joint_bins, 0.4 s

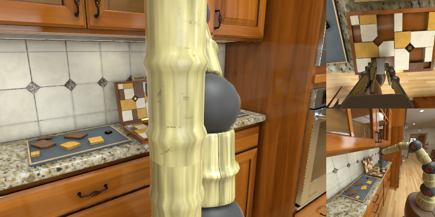R joints 40 8 21 81 0 71 -19, 475 -375 70, 0 -1 -100, -35 -94 1, 26. Torso joints 28. Base. Camera -121 322 351, 61 -76 -23, -78 -63 -2

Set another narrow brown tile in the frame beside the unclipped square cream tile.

123 123 131 135 128 123 133 41 128 128 128 128
